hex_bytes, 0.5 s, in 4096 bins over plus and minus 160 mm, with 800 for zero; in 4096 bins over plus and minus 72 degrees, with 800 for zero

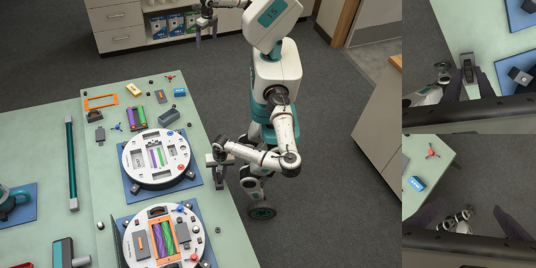R 25 1191 1713, 0 100 0, 67 0 74, 128. L 75 1386 889, 0 100 0, -99 0 -11, 33. Base. Camera 1440, -1 77 64, 100 1 0

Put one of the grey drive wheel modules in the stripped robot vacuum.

8008008008008008000007FF7FF8047FB7FC800FFA800800800
